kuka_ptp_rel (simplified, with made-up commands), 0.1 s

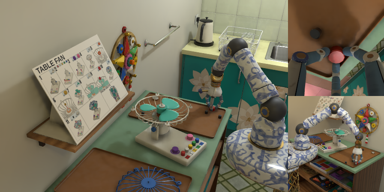R joints 36 49 -18 93 21 41 25, 391 -385 26, 0 0 -100, 2 -100 0, 31, tips 0 -23 146, 21 12 146, -21 12 146. Torso joints 542. Base. Camera 95 1341 1007, 35 -81 -47, -91 -41 2

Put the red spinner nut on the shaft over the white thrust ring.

PTP_REL {A1 -0.17, A2 -0.68, A3 -0.24, A4 0.10, A5 -0.20, A6 0.58, A7 0.13}
GRIP(15.7)
